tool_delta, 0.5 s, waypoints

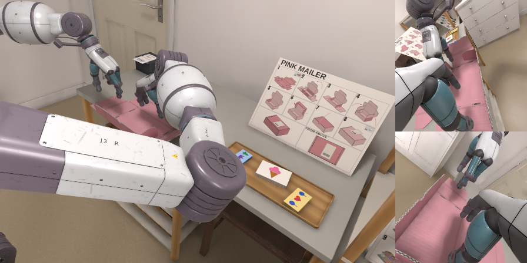R -126 551 860, 10 99 13, -72 -2 70, 86, tips 21 6 153, 29 112 155, 6 113 155. L -300 524 916, 2 100 2, -91 1 41, 49, tips 22 -11 154, 22 -106 155, 9 -54 92. Base. Camera 641, 5 60 80, 100 -9 0

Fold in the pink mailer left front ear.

R513503570500500500499t500499500i500499500m500499500 L557550523513499460501t500501500i500499500m500500500 B500500500
